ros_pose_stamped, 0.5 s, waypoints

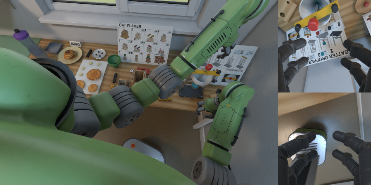R 452 -193 914, 4 3 -100, 10 -99 -3, 27, tips 18 -22 147, 18 21 147, -18 21 146, -18 -21 147. L 650 -79 1155, 38 -7 -92, 17 99 0, 61, tips 18 38 147, 18 -38 147, -18 -38 146, -18 38 146. Base. Head 27 62. Camera 91 28 1566, 42 22 -88, 46 -89 0
right_pose: {position: {x: 0.4516, y: -0.1934, z: 0.9141}, orientation: {x: -0.998, y: -0.049, z: -0.018, w: 0.015}}
right_gripper: {position: 0.0269}
right_thumb: {thumb_x: 0.0184, thumb_y: -0.0215, thumb_z: 0.1469}
right_index: {index_x: 0.0184, index_y: 0.0214, index_z: 0.1467}
right_middle: {middle_x: -0.0184, middle_y: 0.0212, middle_z: 0.1464}
right_ring: {ring_x: -0.0184, ring_y: -0.0213, ring_z: 0.1467}
left_pose: {position: {x: 0.6501, y: -0.0786, z: 1.1551}, orientation: {x: 0.084, y: 0.977, z: -0.019, w: 0.195}}
left_gripper: {position: 0.0606}
left_thumb: {thumb_x: 0.0183, thumb_y: 0.0383, thumb_z: 0.1467}
left_index: {index_x: 0.0184, index_y: -0.0383, index_z: 0.1467}
left_middle: {middle_x: -0.0184, middle_y: -0.0377, middle_z: 0.1464}
left_ring: {ring_x: -0.0184, ring_y: 0.0380, ring_z: 0.1463}
base: {forward: 0.0000, left: 0.0000, turn_left: 0.000}
head: {pan: 0.475, tilt: 1.082}

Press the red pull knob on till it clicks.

right_pose: {position: {x: 0.4520, y: -0.1936, z: 0.9138}, orientation: {x: -0.999, y: -0.049, z: -0.019, w: 0.014}}
right_gripper: {position: 0.0272}
right_index: {index_x: 0.0184, index_y: 0.0213, index_z: 0.1467}
right_middle: {middle_x: -0.0184, middle_y: 0.0207, middle_z: 0.1463}
right_ring: {ring_x: -0.0184, ring_y: -0.0216, ring_z: 0.1468}
left_pose: {position: {x: 0.6313, y: -0.0530, z: 1.1772}, orientation: {x: 0.083, y: 0.978, z: -0.017, w: 0.192}}
left_gripper: {position: 0.0609}
left_index: {index_x: 0.0184, index_y: -0.0385, index_z: 0.1467}
left_middle: {middle_x: -0.0184, middle_y: -0.0382, middle_z: 0.1463}
left_ring: {ring_x: -0.0184, ring_y: 0.0382, ring_z: 0.1461}
